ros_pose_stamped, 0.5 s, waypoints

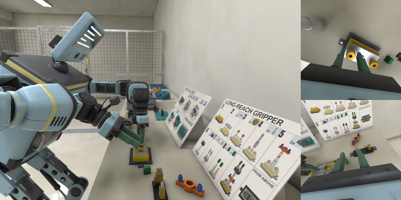R 544 -257 160, 82 7 -57, 8 -100 -1, 36. L 529 -37 71, -1 0 -100, 38 -92 0, 36. Base. Camera 632 -780 407, -8 98 -20, 100 8 1
right_pose: {position: {x: 0.5440, y: -0.2568, z: 0.1603}, orientation: {x: -0.886, y: -0.033, z: -0.463, w: 0.023}}
right_gripper: {position: 0.0361}
left_pose: {position: {x: 0.5288, y: -0.0367, z: 0.0707}, orientation: {x: 0.981, y: 0.195, z: -0.005, w: 0.000}}
left_gripper: {position: 0.0364}
base: {forward: 0.0000, left: 0.0000, turn_left: 0.000}

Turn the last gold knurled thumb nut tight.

right_pose: {position: {x: 0.5441, y: -0.2568, z: 0.1603}, orientation: {x: -0.886, y: -0.033, z: -0.463, w: 0.022}}
left_pose: {position: {x: 0.5286, y: -0.0369, z: 0.0711}, orientation: {x: 0.751, y: 0.661, z: -0.003, w: -0.002}}
base: {forward: -0.0001, left: -0.0001, turn_left: 0.000}
